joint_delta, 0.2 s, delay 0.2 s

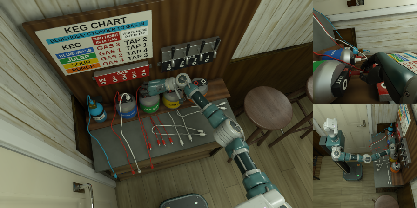R joints 69 3 -55 32 -60 57 52, 744 128 1055, 57 52 -63, -43 85 32, 13, tips 15 33 125, 24 60 126, 6 62 126, -10 40 66, -22 39 59. Torso joints 790. Base. Camera 188 190 2057, 41 -9 -91, -22 -97 0

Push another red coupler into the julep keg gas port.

R500500500500500500500488t500502499i500491499m500493499r500500499l500500500 B500500500
